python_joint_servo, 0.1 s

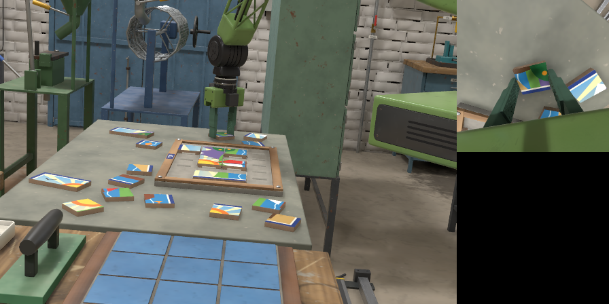R joints 8 65 85 0 30 -8, 966 -122 -4, -1 0 -100, 1 -100 0, 54. Torso joints 816. Base. Camera -442 1034 391, 74 -63 -24, -63 -77 8
arm.servo_j([0.133, 1.135, 1.482, 0.000, 0.531, -0.144])
arm.gripper.move(0.054)
torso.move(0.816)
base.move(0.000, 0.000, 0.000)

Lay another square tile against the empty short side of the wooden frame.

arm.servo_j([0.133, 1.116, 1.492, 0.001, 0.540, -0.144])
arm.gripper.move(0.043)
